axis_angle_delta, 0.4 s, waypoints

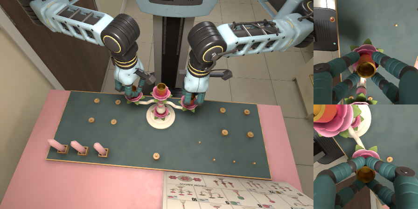R 452 -118 184, -1 0 -100, 87 -49 0, 0, tips 19 -8 129, 19 7 130, -19 7 130, -19 -7 130. L 462 71 183, 0 0 -100, 100 5 0, 17, tips 19 16 132, 19 -17 131, -19 -16 131, -19 17 131. Base. Camera 783 -6 696, -48 -5 -87, -9 100 -1

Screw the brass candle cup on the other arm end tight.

right position: 0.0 0.0 0.0; rotation: 0.00 0.00 -1.00 60.3; gripper: 0.0; thumb: 0.0 0.4 -0.1; index: 0.0 -0.8 -0.3; middle: 0.0 -0.8 -0.3; ring: 0.0 0.8 -0.3
left position: 0.0 0.0 0.0; rotation: 0.00 0.00 1.00 59.9; gripper: 1.6; thumb: 0.0 -0.1 0.0; index: 0.0 0.0 0.0; middle: 0.0 0.0 0.0; ring: 0.0 0.0 0.0
base: 0.0 0.0 0.0
